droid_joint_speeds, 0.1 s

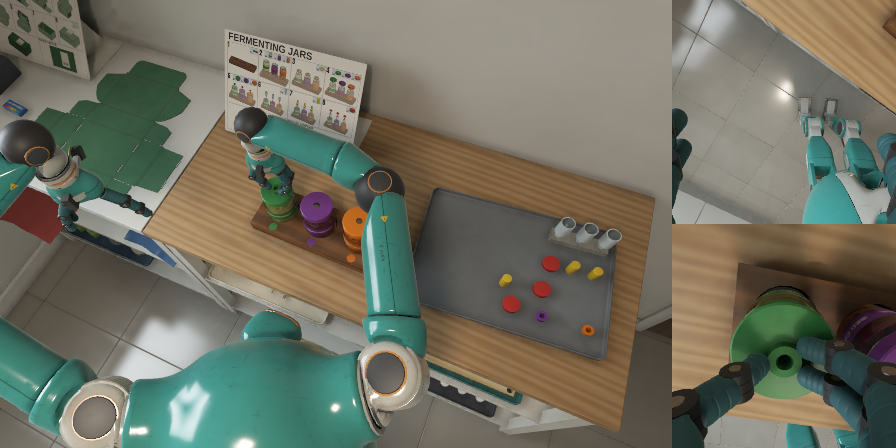R joints 102 32 -75 67 -84 93 -15, 539 -34 152, 0 -1 -100, -31 -95 1, 18, tips 0 -19 146, 12 17 147, -12 17 147. L joints 113 80 -69 102 -63 109 -38, 397 272 341, 0 0 -100, 0 -100 0, 126, tips 0 75 145, 12 -74 147, -12 -74 147. Torso joints 480. Base. Camera -73 -181 1088, 46 1 -89, -11 -99 -7

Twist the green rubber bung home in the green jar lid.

[0.00, -0.01, -0.01, -0.03, 0.01, -0.01, 0.46, 1.00, 0.000, 0.072, -0.041, 0.000, -0.057, -0.026, 0.000, -0.054, -0.026, 0.00, 0.00, 0.00, 0.00, 0.00, 0.00, 0.00, 0.00, 0.000, 0.000, 0.000, 0.000, 0.000, 0.000, 0.000, 0.000, 0.000, 0.000, 0.000, 0.000, 0.00]
